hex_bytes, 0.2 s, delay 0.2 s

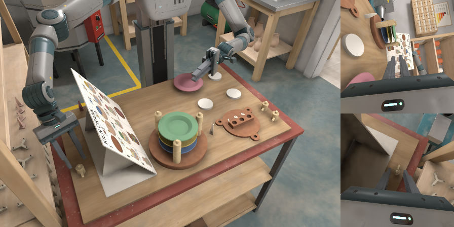R -338 734 510, 26 93 -27, -72 0 -69, 44. L 107 673 913, -63 5 -78, -4 -100 -4, 15. Base. Camera 1640, 0 70 71, 100 1 0

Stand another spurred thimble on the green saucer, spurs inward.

7D57FF85F800800800A74800800800800800800E2B800800800
